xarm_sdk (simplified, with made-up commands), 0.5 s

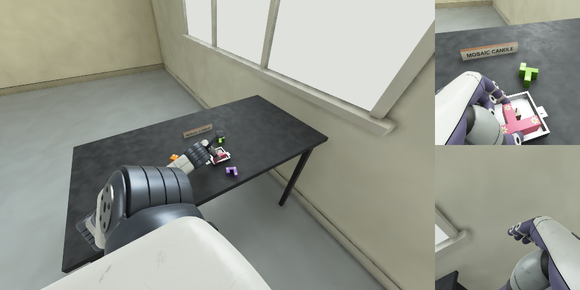R 562 -51 338, 50 74 -44, 84 -54 4, 96, tips 15 -12 123, 21 106 124, 4 106 125, -13 107 122, -28 104 102. L 363 552 54, 60 0 -80, -1 -100 -1, 27, tips 15 -18 124, 15 -74 125, 6 -45 63, -10 -42 56, -22 -42 51. Camera 92 72 606, 37 64 -67, 86 -50 0
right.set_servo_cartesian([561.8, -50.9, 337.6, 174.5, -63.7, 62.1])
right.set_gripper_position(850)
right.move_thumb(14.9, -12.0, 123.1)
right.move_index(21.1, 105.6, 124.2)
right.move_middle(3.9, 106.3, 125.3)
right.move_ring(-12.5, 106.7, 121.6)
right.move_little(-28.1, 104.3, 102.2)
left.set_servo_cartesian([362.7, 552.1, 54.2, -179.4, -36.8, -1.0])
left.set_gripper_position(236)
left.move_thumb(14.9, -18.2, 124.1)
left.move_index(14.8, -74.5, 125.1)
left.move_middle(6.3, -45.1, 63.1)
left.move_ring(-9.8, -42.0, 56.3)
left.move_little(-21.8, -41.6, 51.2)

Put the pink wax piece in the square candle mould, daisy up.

right.set_servo_cartesian([561.7, -50.9, 337.7, 174.5, -63.7, 62.2])
left.set_servo_cartesian([362.4, 551.0, 42.2, -179.4, -36.8, -1.0])
left.set_gripper_position(100)
left.move_thumb(16.1, -36.9, 120.1)
left.move_index(17.1, -55.5, 121.1)
left.move_middle(6.3, -44.4, 62.7)
left.move_ring(-9.9, -41.9, 56.3)
left.move_little(-21.3, -41.3, 51.2)
